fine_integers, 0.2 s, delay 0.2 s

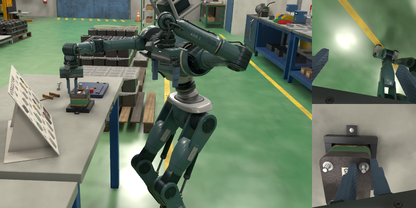R 528 -163 104, 0 0 -100, 97 -26 0, 21. L 351 438 294, 0 1 -100, 12 -99 -1, 110. Base. Camera 970 1476 623, -46 -82 -33, -88 48 3
52753,-16324,10404,24932,19084,59,2146,35061,43768,29388,-31225,-1885,59,11000,0,0,0

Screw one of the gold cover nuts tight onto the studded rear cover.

52670,-16387,12309,24926,19078,64,2145,35058,43769,29391,-31225,-1885,59,11000,-5,3,-2
